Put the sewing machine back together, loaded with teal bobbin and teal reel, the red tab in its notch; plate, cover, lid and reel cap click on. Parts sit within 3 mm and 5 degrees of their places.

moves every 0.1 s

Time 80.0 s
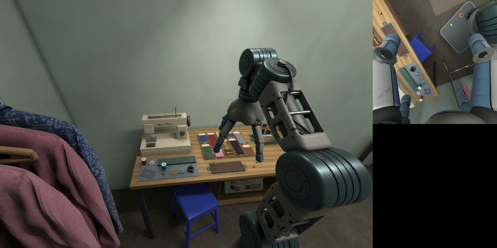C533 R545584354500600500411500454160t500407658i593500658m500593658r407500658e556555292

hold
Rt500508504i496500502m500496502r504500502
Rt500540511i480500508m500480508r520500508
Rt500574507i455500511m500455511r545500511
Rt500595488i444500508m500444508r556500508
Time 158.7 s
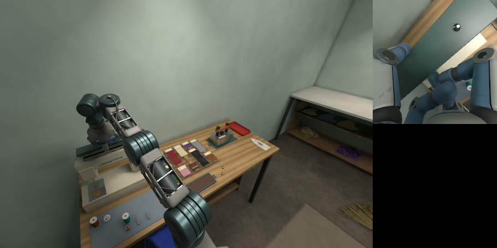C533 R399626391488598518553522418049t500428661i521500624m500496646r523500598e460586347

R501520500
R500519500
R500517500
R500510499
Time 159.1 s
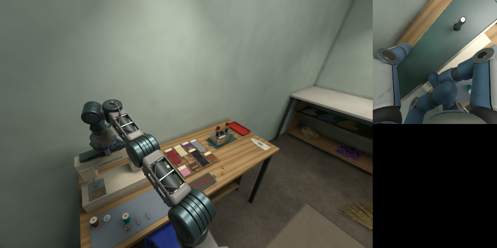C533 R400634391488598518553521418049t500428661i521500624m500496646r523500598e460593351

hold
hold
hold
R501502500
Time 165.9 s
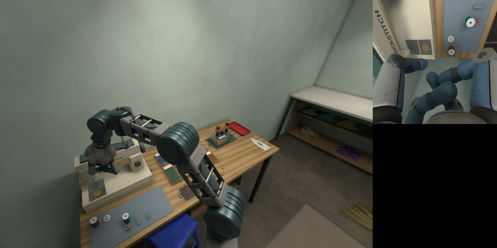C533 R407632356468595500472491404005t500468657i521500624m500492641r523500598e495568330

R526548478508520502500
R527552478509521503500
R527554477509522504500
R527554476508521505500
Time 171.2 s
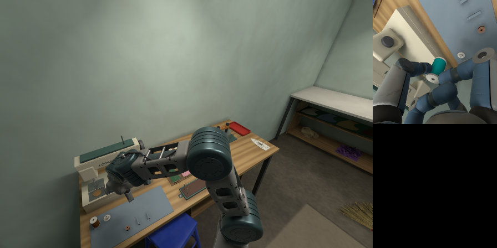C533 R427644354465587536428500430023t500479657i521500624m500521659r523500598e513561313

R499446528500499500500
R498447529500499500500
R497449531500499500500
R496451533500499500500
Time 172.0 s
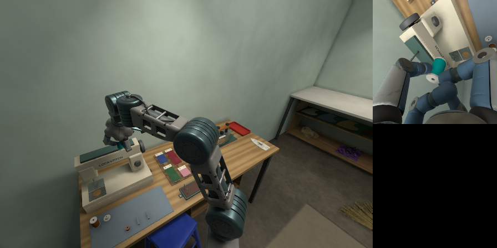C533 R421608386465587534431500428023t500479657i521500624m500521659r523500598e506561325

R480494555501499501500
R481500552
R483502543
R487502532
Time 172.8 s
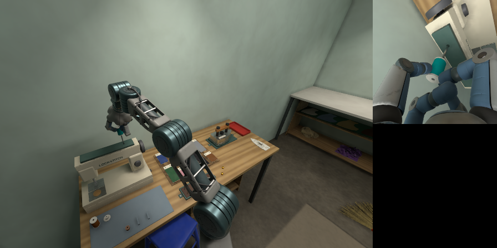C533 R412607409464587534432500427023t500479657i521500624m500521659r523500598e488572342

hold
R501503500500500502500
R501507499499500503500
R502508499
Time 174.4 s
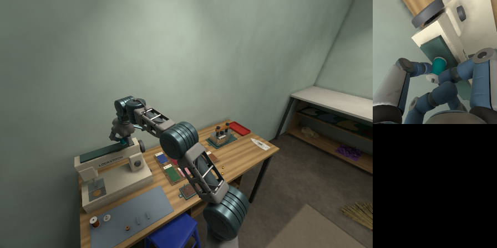C533 R413624409461587532432496427023t500479657i521500624m500521659r523500598e494575343

hold
hold
hold
Rt500486500m500511500
Rt500479499m500511499
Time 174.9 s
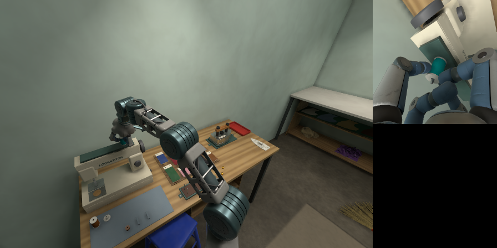C533 R413624409461587532432496427032t500473657i521500624m500524658r523500598e494575343

Rt500480497m500511498
Rt500495500m500505500
Rt500506501m500499500
Rt500509502m500497501
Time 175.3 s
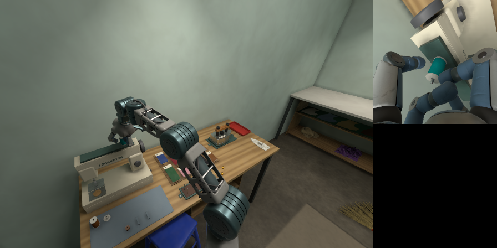C533 R413624409461587532432496427047t500464657i521500624m500531658r523500598e494575343

Rt500507501m500497500
hold
hold
R507491493
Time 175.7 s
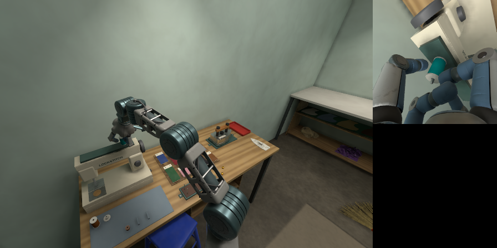C533 R413624409461587532432496427040t500469657i521500624m500529658r523500598e494575343

R514483484
R516481468500496498500
R512487454500492497500
R504496445499489496500
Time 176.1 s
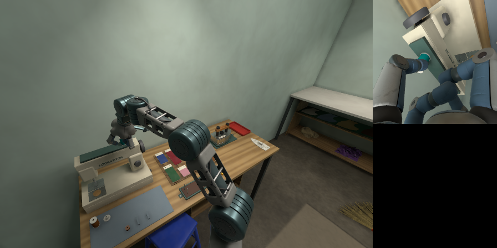C533 R418617393461587529437498422040t500470657i521500624m500529658r523500598e502568335

R500504441498487495500
R496514442498486495500
R492524446499487495500
R489535455499488496500
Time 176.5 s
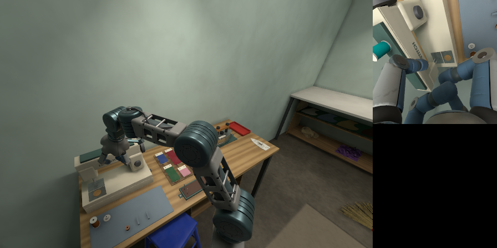C533 R417623372462590522451500413040t500470657i521500624m500529658r523500598e506564326

R486545463498490497500
R485551471498491498500
R485553474499492498500
R484554476499492499500e481519499
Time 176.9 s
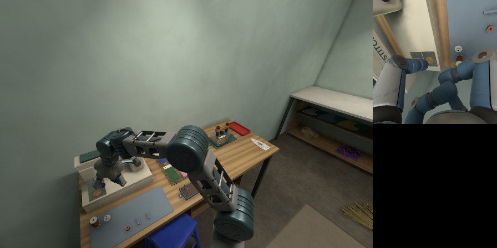C533 R410646357463592514465501406040t500470657i521500624m500529658r523500598e501567324

R484554476499492499500e478522500
R485554477499493499500e476521500
R484554477500493499500e476522498
R486555480500494500500e477522499
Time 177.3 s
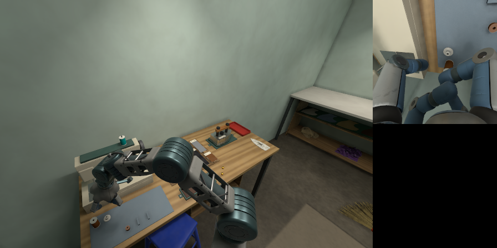C533 R404667348464593510474500403040t500470657i521500624m500529658r523500598e491576324

R490552485500495500500e476522501
R494544491e482520501
R497534496500499500500
R500518499
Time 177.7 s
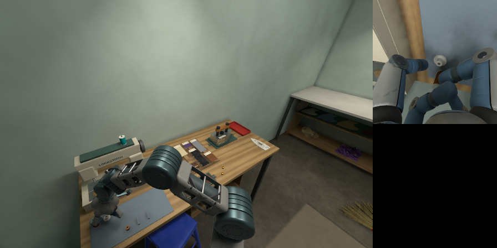C533 R401687343464593508479500402040t500470657i521500624m500529658r523500598e482584324

hold
R500500501
hold
R500501500
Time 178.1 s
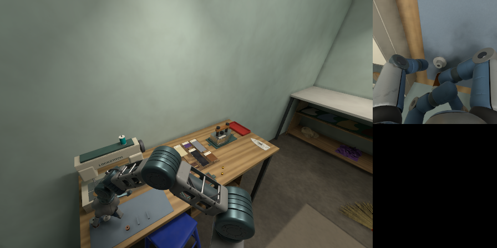C533 R401687343464593508479500402040t500470657i521500624m500529658r523500598e482585324

R500509500
R500518499499499500500
R500518500
R500513500500500501500
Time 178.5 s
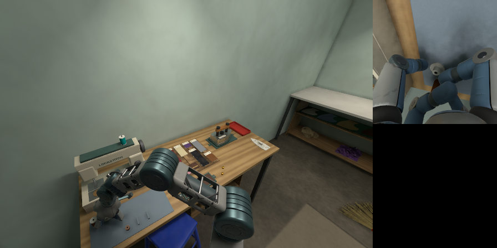C533 R401693343464593507479499402040t500470657i521500624m500529658r523500598e480588325

hold
hold
R500500500
hold
Rt500511500m500489500
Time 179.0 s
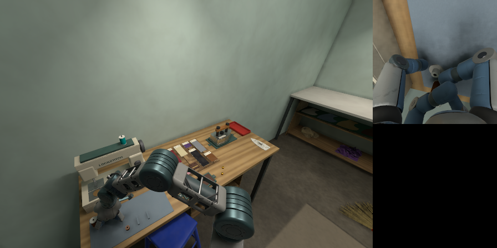C533 R401695343463593508479500402040t500470657i521500624m500529658r523500598e480589325

Rt500515500m500488500
Rt500512500m500489500
hold
hold
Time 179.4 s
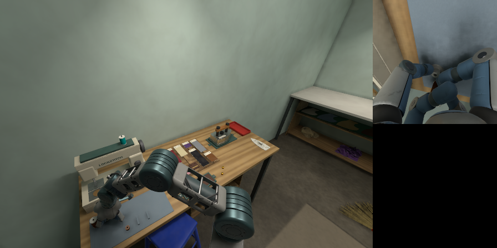C533 R401695343463593508479500402014t500484658i521500624m500517658r523500598e480589325

hold
hold
Rt500501499m500498499
Rt500502499
Rm500497498
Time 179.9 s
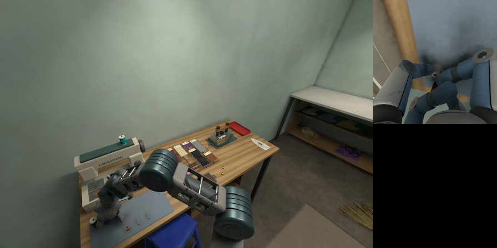C533 R401695343463593508479500402013t500484657i521500624m500516658r523500598e480589325

hold
Rm500497498
hold
R500498500
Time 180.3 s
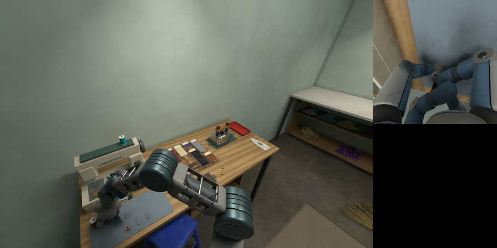C533 R401695343463593508479500402012t500484657i521500624m500515657r523500598e480589325

R500490500m500498500
R500480500
R501466502500501500500
R503455504500502499500
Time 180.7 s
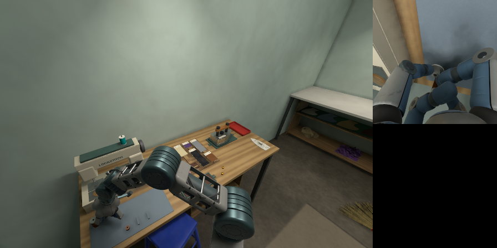C533 R401686343463593508479500402013t500484657i521500624m500516658r523500598e483584324

R507448509500504499500
R510445514500506499500e523477498
R513444519500509499500e525480498
R515445521500510499500
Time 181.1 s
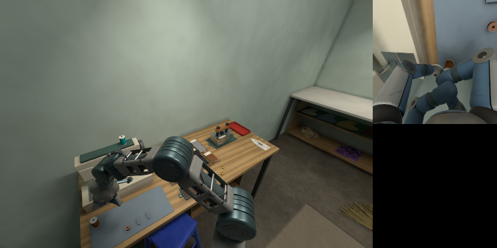C533 R404667348464593510472500404013t500484657i521500624m500516658r523500598e492575323

R516446522500511499500
R516446523500511499500
R516446522500511499500
R516447523500511499500
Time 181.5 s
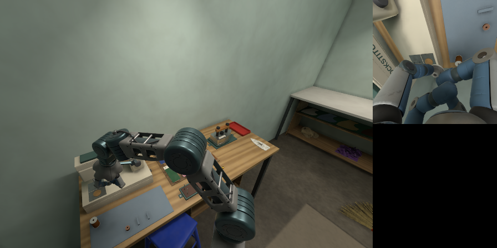C533 R412641358467593517456500410013t500484657i521500624m500516658r523500598e500567323

R515448526500511499500
R512450530501511499500
R508456538501510499500
R503465545501509500500
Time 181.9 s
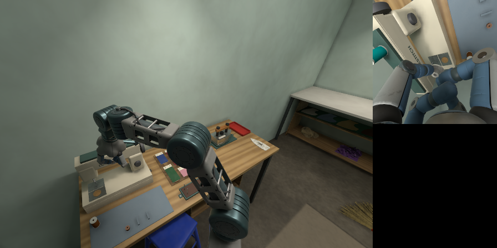C533 R417620371471593522442501418013t500484657i521500624m500516658r523500598e501564326

R498477553501508500500e474512522
R493487557501507500500
R489496558501506500500
R488501556501505500500
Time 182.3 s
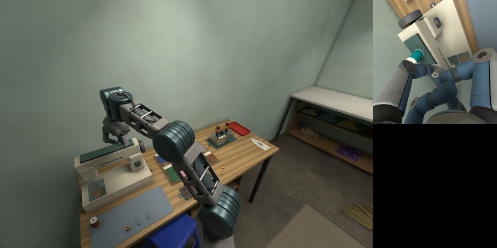C533 R416613391473593525435501424012t500484657i521500624m500516658r523500598e488570336

R489503546501503500500
R492502534501502500500
R496501519
hold
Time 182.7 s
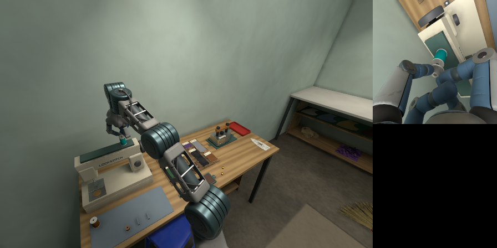C533 R412614409475593526432502427012t500484657i521500624m500516658r523500598e478577345

hold
hold
hold
R499503501500501502500
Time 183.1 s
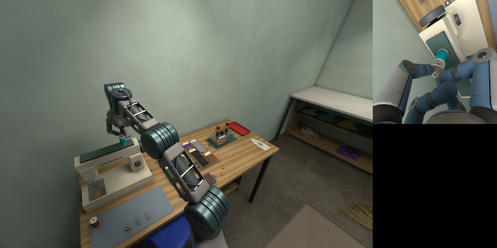C533 R412614409475593527432502427012t500484657i521500624m500516658r523500598e478577345

R500506501500501504500e511517509
R502508501e511516509
R501508500e507509505
Re503504502
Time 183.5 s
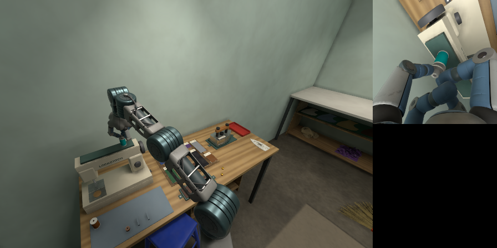C533 R412618410471592527431500428012t500484657i521500624m500515658r523500598e481583347

R499503499t500500501m500501500
hold
hold
R500500500499499500500t500501499m500499499
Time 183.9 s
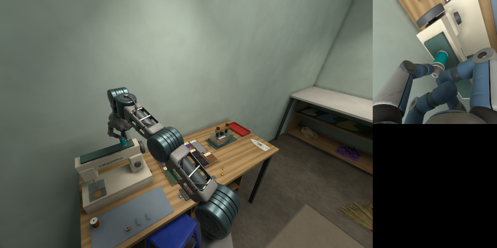C533 R412618409472592527431500428014t500484658i521500624m500517658r523500598e482583347

R500504500t500501498
R501507500t500501497m500499500
R501508499
R501508499499500500500m500498500
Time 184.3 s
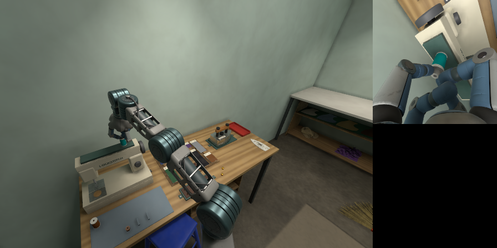C533 R412620409471592526432499427013t500484656i521500624m500516657r523500598e483584348

R501510500t500501501
R500511500t500501503
Rt500501504
Rt500500504
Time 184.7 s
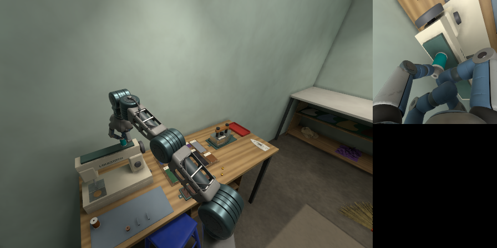C533 R412620410470592526432499427012t500486658i521500624m500517658r523500598e483585349

hold
R499511499
R498505499t500495497m500497498
R498500499t500491496m500495497
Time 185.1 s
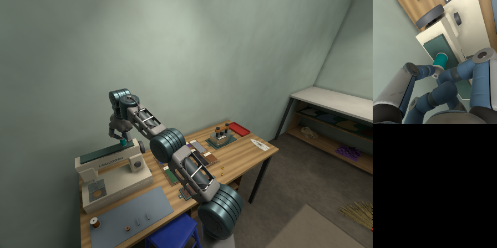C533 R413620410470592526432499427011t500487659i521500624m500518659r523500598e483585349

R499498499t500487496m500494496
Rt500494497m500495497
Rt500503501
Rt500507503m500498499
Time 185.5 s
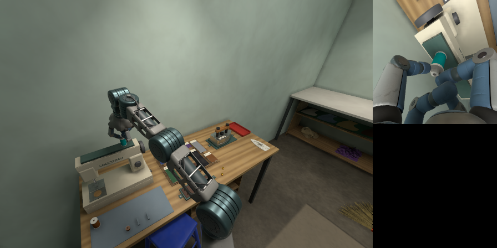C533 R412619409471592525432499427017t500478655i521500624m500514656r523500598e482585349

Rt500506503m500500501
Rt500504501m500501502
Rt500497500m500506501
Rt500486500m500511499
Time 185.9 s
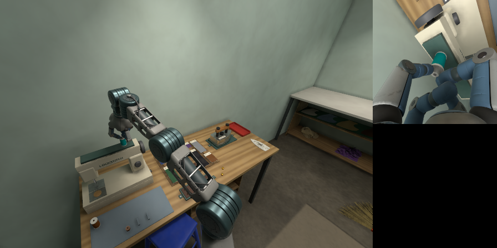C533 R413619409471592525432499427015t500483657i521500624m500516658r523500598e482585349

Rt500486500m500511499
Rt500491500m500511499
Rm500506500
Rm500502501
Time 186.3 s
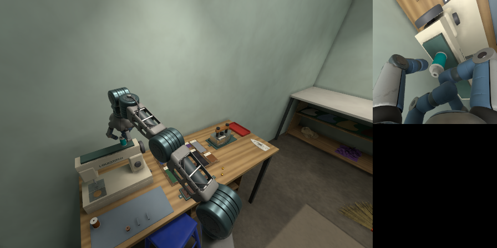C533 R413619409471592525432499427041t500469657i521500624m500529657r523500598e482585349

hold
hold
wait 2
R505489495
R511479489
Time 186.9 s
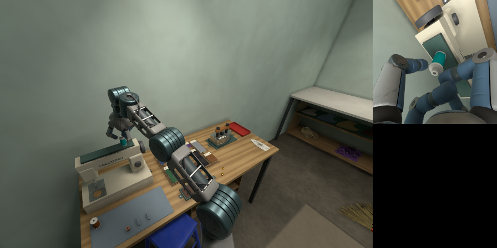C533 R414616408471592525432499427041t500469657i521500624m500529658r523500598e483584348

R520474480
R527476474
R532479469
R533483468
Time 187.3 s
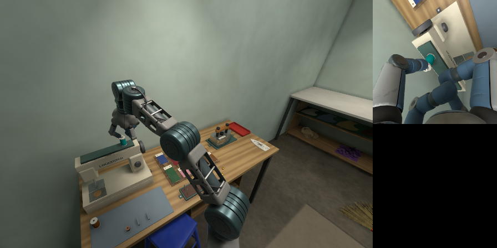C533 R425607396471592525432499427041t500469657i521500624m500529658r523500598e495572339

R528487473
R521491480
R511495489
hold
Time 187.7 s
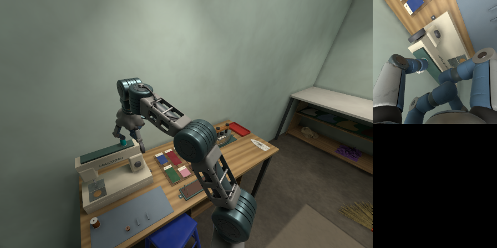C533 R433604389471592526432499427041t500469657i521500624m500529658r523500598e506566332

hold
R499501500
hold
hold
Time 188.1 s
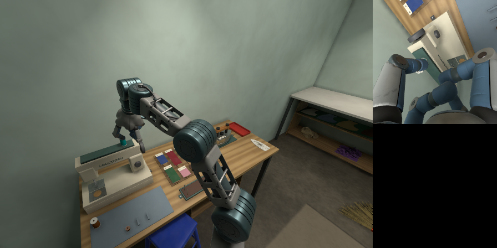C533 R433604389471592525432499427041t500469657i521500624m500529658r523500598e505566332

hold
hold
hold
hold
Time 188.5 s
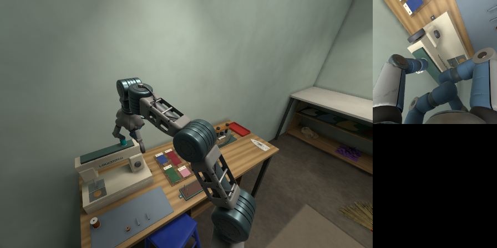C533 R433604389471592525432499427041t500469657i521500624m500529658r523500598e505566332

hold
hold
hold
hold
